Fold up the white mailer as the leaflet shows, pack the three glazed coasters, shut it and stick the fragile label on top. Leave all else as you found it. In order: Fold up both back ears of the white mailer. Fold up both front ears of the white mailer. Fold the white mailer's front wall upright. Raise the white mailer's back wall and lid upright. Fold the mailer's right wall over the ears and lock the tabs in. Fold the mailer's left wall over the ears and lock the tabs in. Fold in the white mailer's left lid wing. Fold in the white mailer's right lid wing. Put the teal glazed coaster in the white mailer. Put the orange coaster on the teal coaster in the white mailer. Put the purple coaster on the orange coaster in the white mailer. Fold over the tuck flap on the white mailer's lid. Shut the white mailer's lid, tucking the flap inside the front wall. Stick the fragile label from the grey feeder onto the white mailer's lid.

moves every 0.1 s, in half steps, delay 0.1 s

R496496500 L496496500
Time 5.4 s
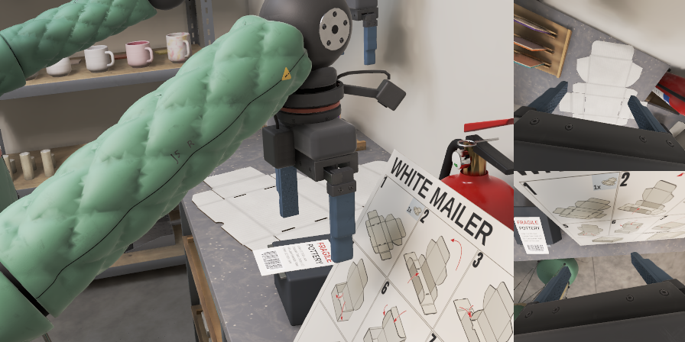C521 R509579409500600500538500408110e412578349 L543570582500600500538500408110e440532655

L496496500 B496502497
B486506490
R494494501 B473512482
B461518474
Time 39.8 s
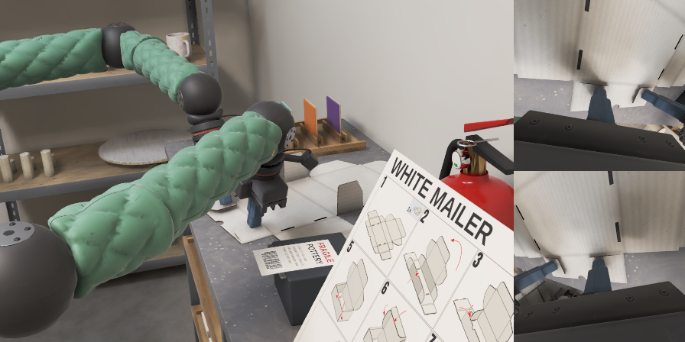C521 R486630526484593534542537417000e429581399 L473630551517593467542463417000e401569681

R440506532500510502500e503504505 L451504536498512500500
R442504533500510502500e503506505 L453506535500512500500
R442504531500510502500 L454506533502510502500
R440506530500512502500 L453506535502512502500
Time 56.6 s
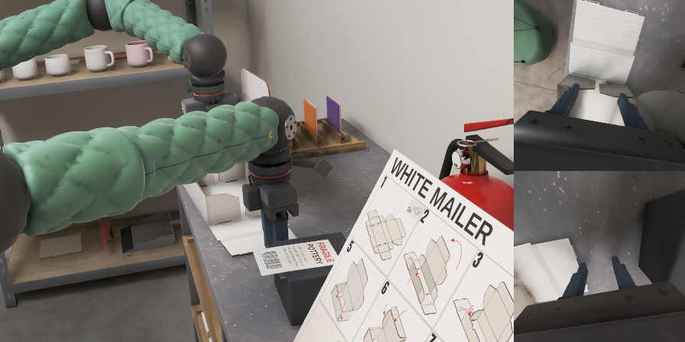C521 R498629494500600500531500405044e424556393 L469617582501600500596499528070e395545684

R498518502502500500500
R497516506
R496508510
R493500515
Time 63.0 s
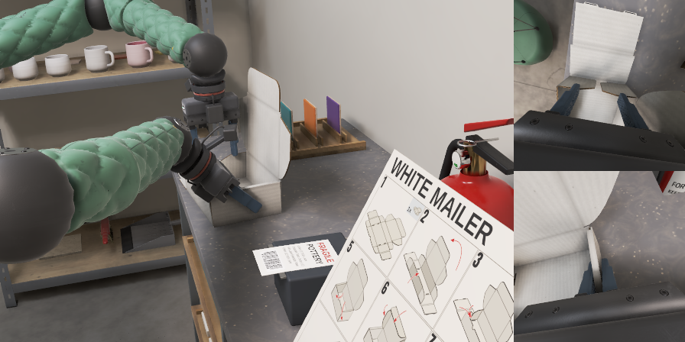C521 R490627537566572523532500405010e432562404 L469617582501600501596499528070e396545683

hold
hold
hold
R503510505503500494510 L496494501500500500474
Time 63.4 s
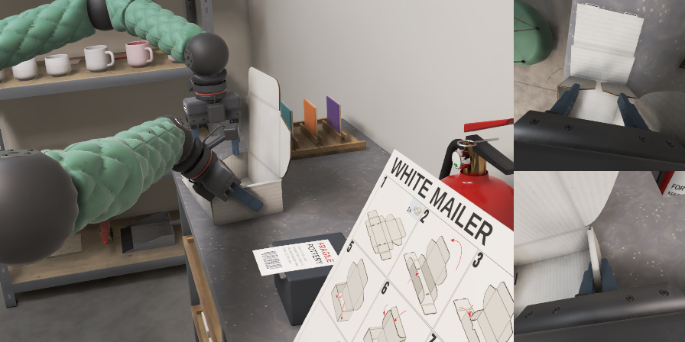C521 R491626537567571523532500405009e432562403 L470617582501600501596499528070e395545683

R511526506503498492506 L498488500
R507524505503498494500 L498484500
L499480504500502500500
R504518501500500498500 L497460516500510500500
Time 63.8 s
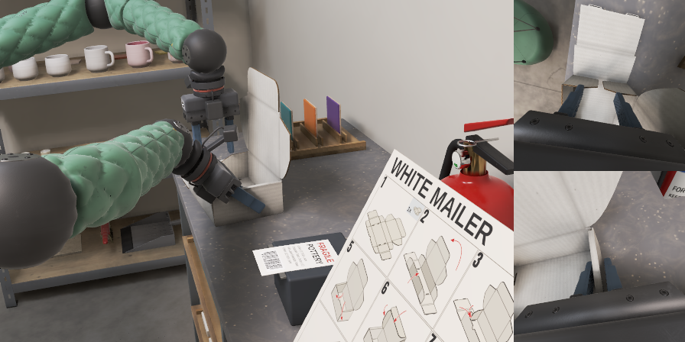C521 R492627538568569524533501406015e432563403 L469614582501600501596499528044e395543683

R502514498500500500500 L493442527500518500500
R500510500500500500500 L487456540498528500500
R498506500500500498500e505502509 L483484550500534500500
L482498556500538500500e470510533
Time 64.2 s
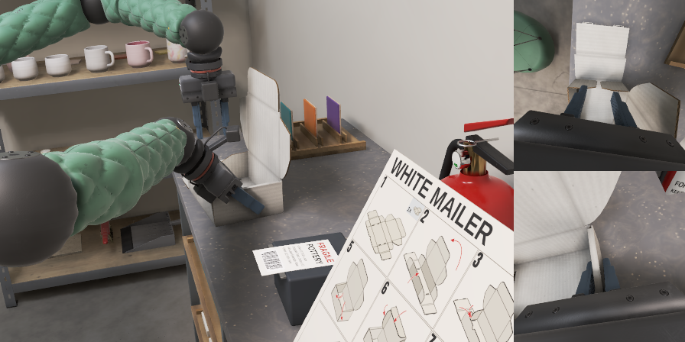C521 R491627538565572523533501406015e432562404 L468606589501600500599499512044e389542690

R500504500 L481498553500538500500
L481498553500538500500
L483500554500538500500
L483500554500538500500
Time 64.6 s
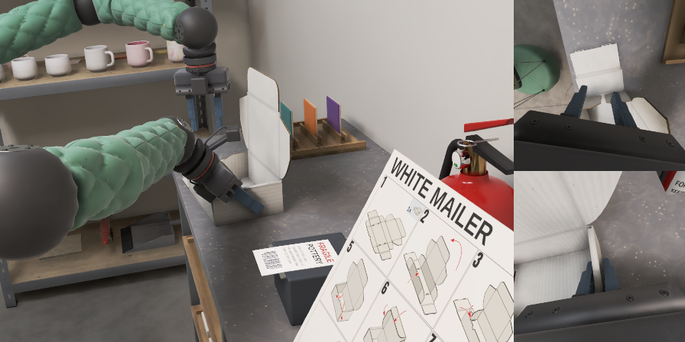C521 R491627538565572523533500406015e432561404 L464606601501600500599499483044e381544698

L483500552500538500500
L483502550500536500500
L486504548502536500500
L486510546502538500500e479516519
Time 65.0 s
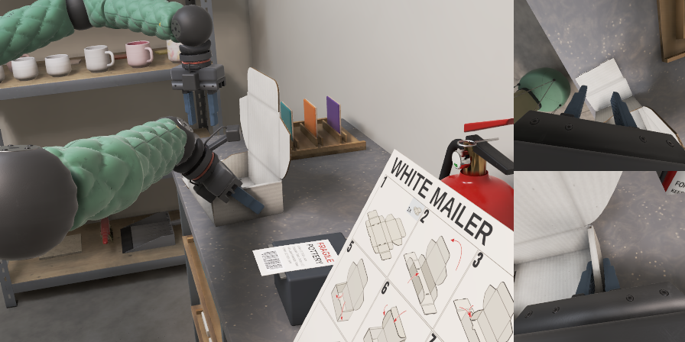C521 R491627538565572523533500406015e432561404 L461607612501600499590499456044e373547705

L487514538500538502500e481514517
L488518534500538500500e483520515
L489522529500536500500e488522512
L490530523500538500500e492522509
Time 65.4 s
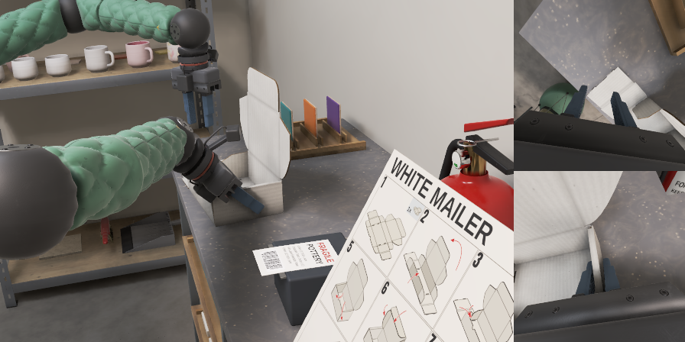C521 R491627538565572523533500406015e432561404 L459610620501600499576499435044e368549708

L493534517500538500500
L496540511500536500500
L497544506500536500500
L497548504500538500500
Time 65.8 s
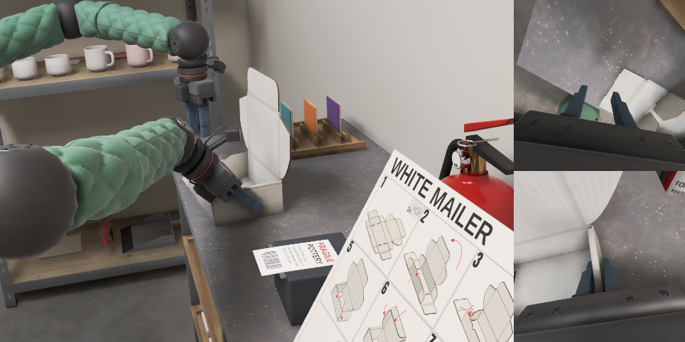C521 R491627538565572523533500406015e432561404 L458619624500600499551499414044e365555711

L498546500500534500500
L498528500502522498500
hold
L498498498500500500500
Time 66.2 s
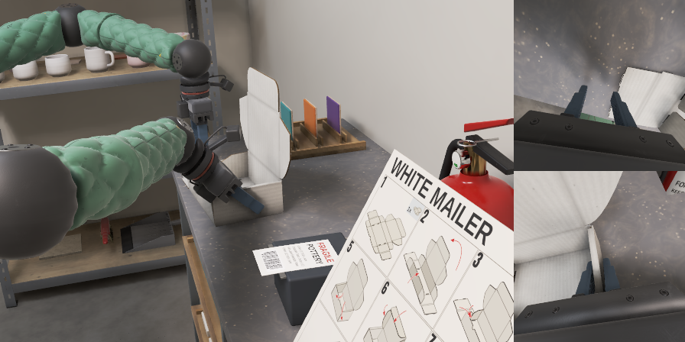C521 R491627538565572523533500406015e432561404 L457627624500600500532499405044e366558711

hold
R500504498500502498484 L498500500
L496514499
L496530497e514512492
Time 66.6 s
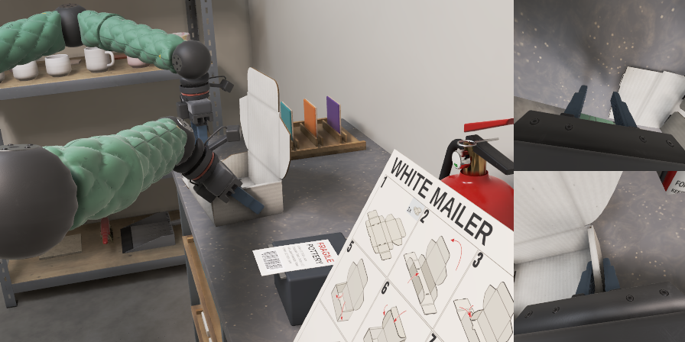C521 R491627538565572523533500406015e432561404 L457628624500600499533499406044e366559711

R500504500503500496500 L497524493
L500512490
L502502488
L502496486
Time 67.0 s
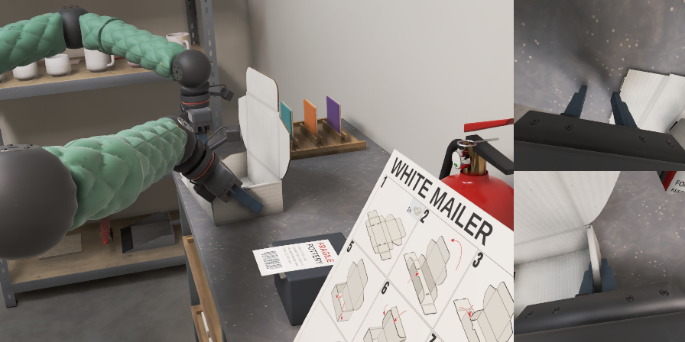C521 R491627538565572523533501406009e432561404 L457632623500600499533499406044e367560710

L502484486500500500500
L502472486
L502464486494500497500
L503464482487500496500
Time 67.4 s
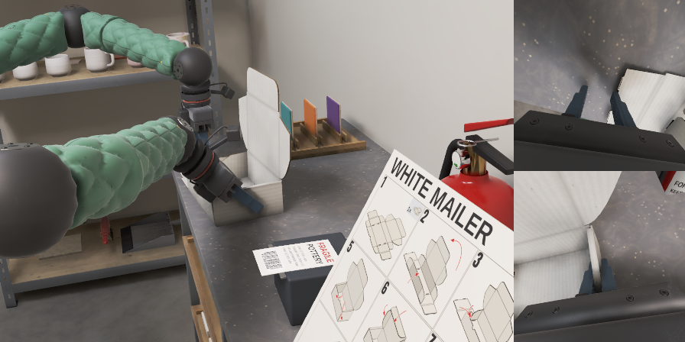C521 R491627538565572523533500406009e432561404 L458630622499600500533501406043e368559710

L503470480477500492500
L506478479471500489500
L515490474468500488500
L524502470469500489500e493530507
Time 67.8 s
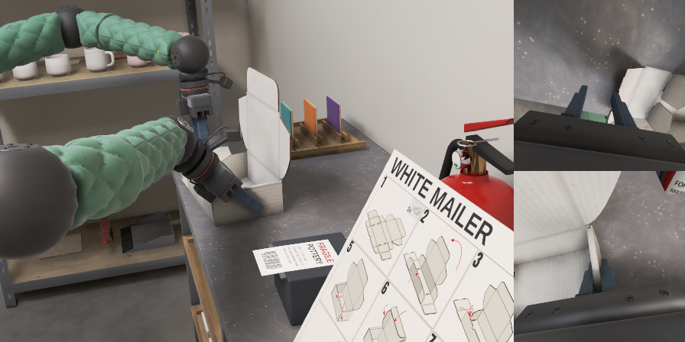C521 R491627537565572523533500406009e432561404 L459623619506599484533483407043e363562713

L528512466476498484500
L530514469487496480500
L529512473494494477500
L527510474496490475500
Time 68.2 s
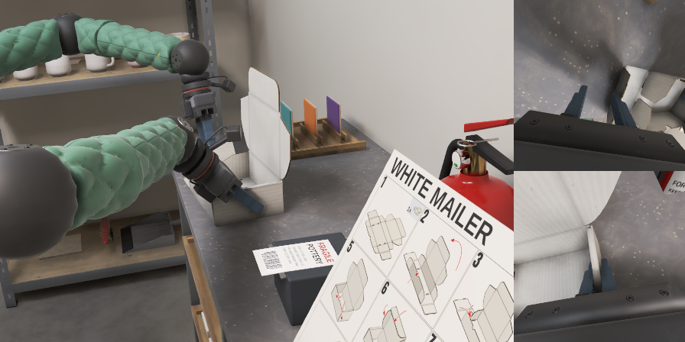C521 R491627537566572522532500405009e432561404 L464625613516594470531467411044e362565714

L519488473493488472500
L511470469489488470500
L510462465487488467500
L511462459487486467500
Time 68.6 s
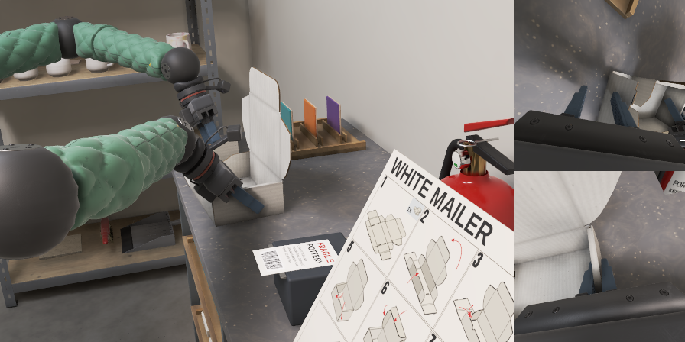C521 R491627538565572523532500405009e432561404 L469623607539586467530454416044e359568715

L514466456493486472500e515506493
L514472452500486476500e534500481
L513478447506486475500
L513486445508484475500
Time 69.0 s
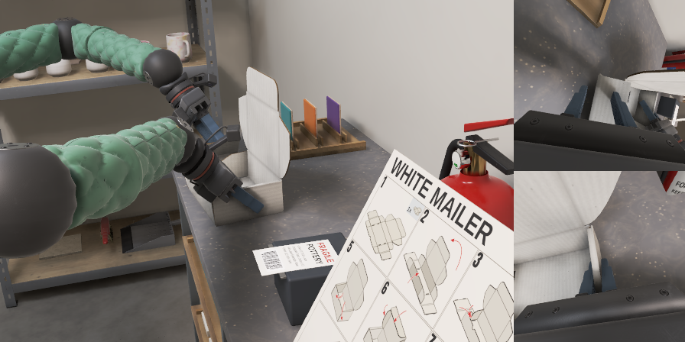C521 R491627538565572524534500406009e432561404 L472617599557576468528446421044e362568714

L516490444512484478500
L515498446520486481500
L513502449528490491500
L511504459533494500500
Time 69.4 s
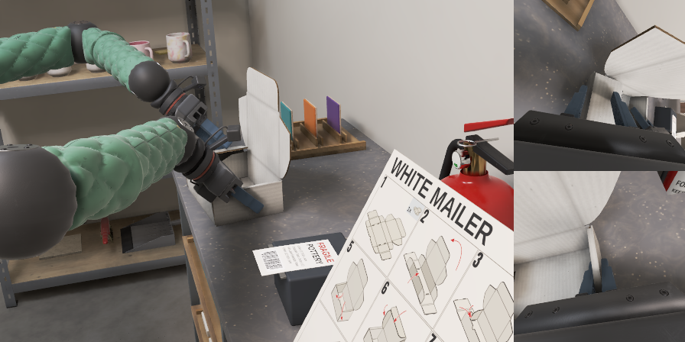C521 R491627538565572524534501406009e432561404 L476615587572567483528449419044e374570706

L507508473535498506500e569464439
L502514488537500510500
L499520492534500514500
L499524494534500514500
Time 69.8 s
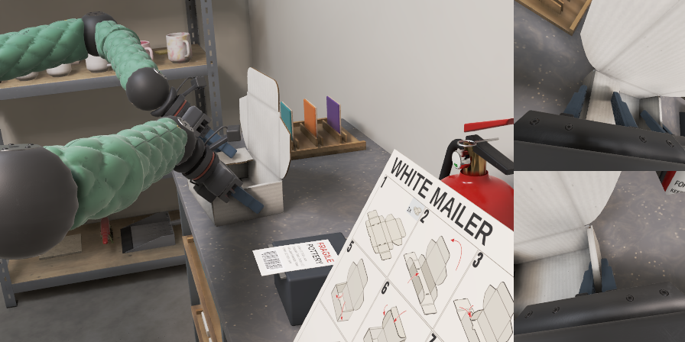C521 R491627538565572523533500406009e432561404 L477616582571571502531472409045e388562695

L501526494532500514500
R500504502 L501526496528500513500
L497526506517500509500
L493524515
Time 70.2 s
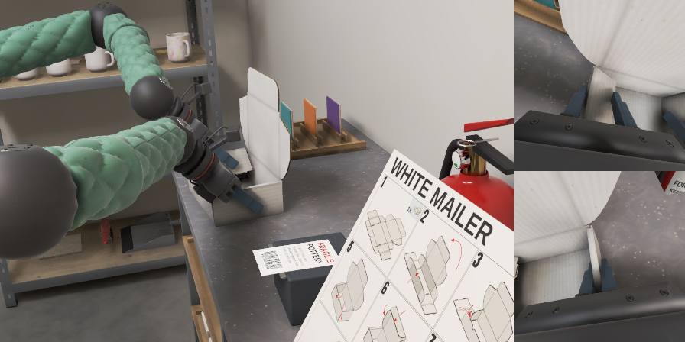C521 R491627537565572523532500405009e432561404 L478621581564574522533499406045e397556684

L490522523
L490514523
L493506515
hold
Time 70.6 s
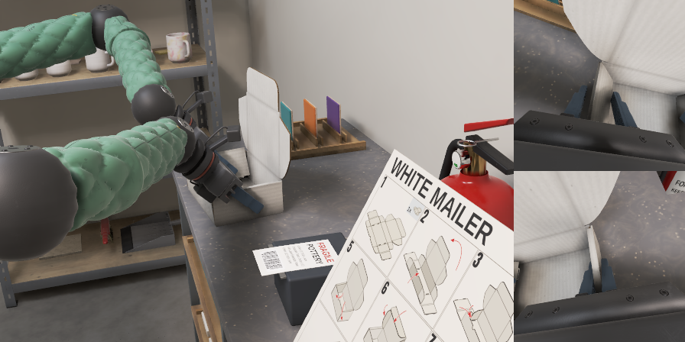C521 R491627538565572524533501406009e432561404 L476625584563574522533499406045e395559687

hold
L497496504500500500464
hold
L499498504
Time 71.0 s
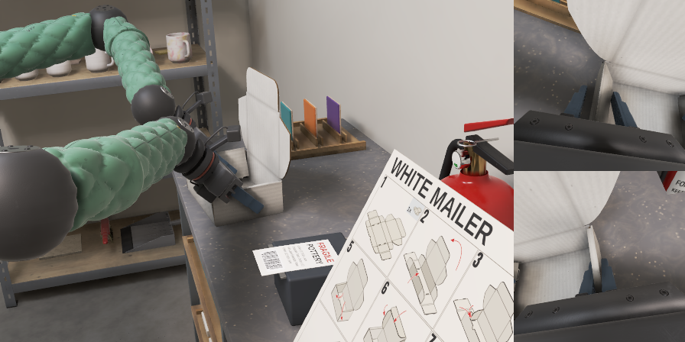C521 R491627538565572524534501406009e432561404 L476625584563575521533499406041e395559687

L499498506
hold
hold
hold
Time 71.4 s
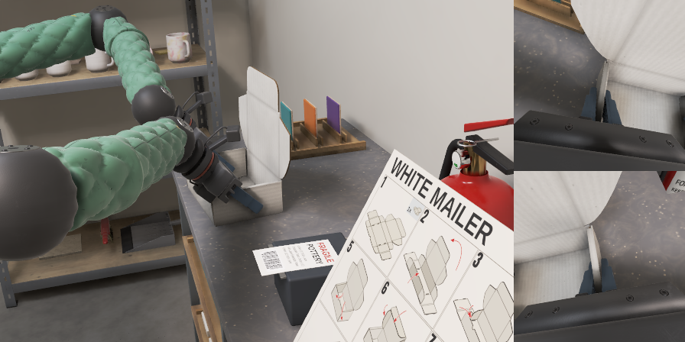C521 R491627538565572524533501406009e432561404 L476626585563575522533500406011e395559687

hold
hold
hold
hold
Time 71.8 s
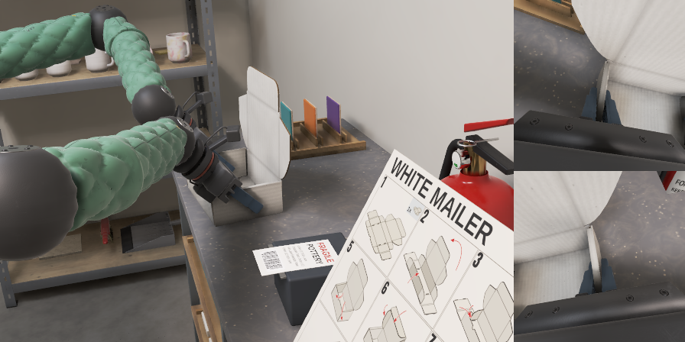C521 R491627538565572523533501406009e432561404 L476625585563575522533500406011e395559687

hold
L498500498
L498504498
L498508498
